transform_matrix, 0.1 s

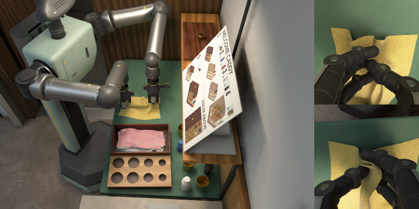R 302 91 829, -2 3 -100, -43 90 4, 0, tips 0 -5 141, 23 1 143, 0 12 147, -23 2 143. L 442 177 857, -1 1 -100, 47 -88 -2, 0, tips 0 8 142, 23 7 142, 0 -7 149, -23 6 143. Base. Camera 908 -696 2065, -28 55 -78, 89 45 0
right matrix: -0.904 -0.427 -0.021 0.302 -0.427 0.904 0.029 0.091 0.007 0.036 -0.999 0.829; gripper: 0.000; thumb: 0.000 -0.005 0.141; index: 0.023 0.001 0.143; middle: 0.000 0.012 0.147; ring: -0.023 0.002 0.143
left matrix: 0.883 0.468 -0.008 0.442 0.468 -0.883 0.013 0.177 -0.001 -0.015 -1.000 0.857; gripper: 0.000; thumb: 0.000 0.008 0.142; index: 0.023 0.007 0.142; middle: 0.000 -0.007 0.149; ring: -0.023 0.006 0.143
base: 0.000 0.000 0.000

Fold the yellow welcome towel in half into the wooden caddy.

right matrix: -0.892 -0.452 -0.018 0.302 -0.452 0.892 0.020 0.091 0.007 0.026 -1.000 0.841; thumb: 0.000 0.005 0.137; middle: 0.000 -0.001 0.142; ring: -0.023 0.001 0.143
left matrix: 0.879 0.476 -0.009 0.443 0.476 -0.879 0.012 0.176 -0.002 -0.015 -1.000 0.859; thumb: 0.000 -0.004 0.136; middle: 0.000 0.011 0.141; ring: -0.023 0.010 0.141
